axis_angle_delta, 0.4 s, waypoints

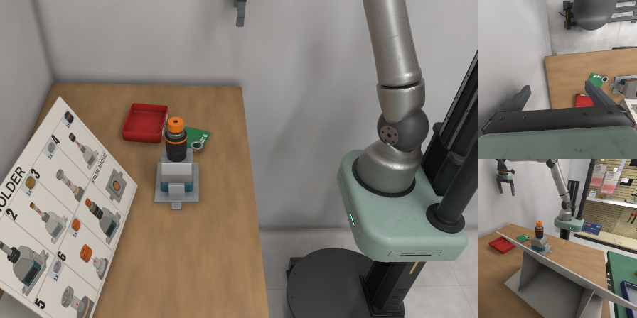R 413 -402 295, 0 0 -100, 0 100 0, 110. Camera 528 818 868, -9 -73 -68, -100 6 7

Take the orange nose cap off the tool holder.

position: 0.7 1.7 0.0; gripper: 6.8
